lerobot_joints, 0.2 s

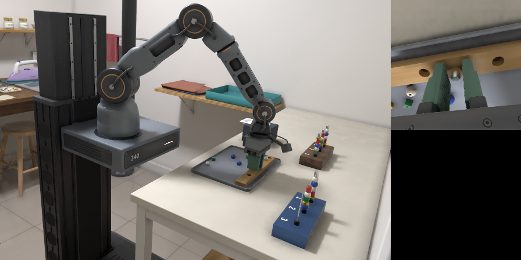R joints -26 42 101 0 37 26, 479 206 35, 0 0 -100, -1 -100 0, 19. Torso joints 495. Base. Camera 829 -760 477, -50 81 -32, 84 54 8
{"j1.pos": -26.1, "j2.pos": 41.6, "j3.pos": 101.1, "j4.pos": 0.2, "j5.pos": 37.4, "j6.pos": 26.3, "grip.pos": 21, "t1.pos": 495.1, "forward.pos": 0.0, "left.pos": 0.0, "turn_left.pos": 0.0}

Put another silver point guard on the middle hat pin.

{"j1.pos": -26.1, "j2.pos": 41.7, "j3.pos": 101.1, "j4.pos": 0.1, "j5.pos": 37.5, "j6.pos": 26.4, "grip.pos": 0, "t1.pos": 495.1, "forward.pos": 0.0, "left.pos": 0.0, "turn_left.pos": 0.0}
